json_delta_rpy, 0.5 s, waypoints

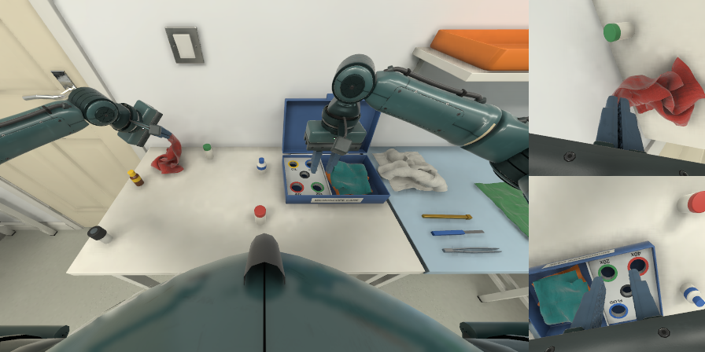R 426 -145 171, 0 2 -100, -1 100 2, 29. L 597 320 153, 63 -17 -76, -57 56 -60, 2. Base. Head 0 48. Camera 108 0 492, 67 0 -74, 0 -100 0

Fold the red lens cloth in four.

{"right": {"position": {"x": -0.1, "y": 0.1, "z": -0.2}}, "left": {"position": {"x": -11.8, "y": -3.9, "z": 71.1}, "rotation": {"roll": -5.1, "pitch": 7.0, "yaw": 3.6}, "grip": 0.00}, "base": {"forward": 0.0, "left": 0.1, "turn_left": 0.0}, "head": {"pan": -0.1, "tilt": -0.1}}
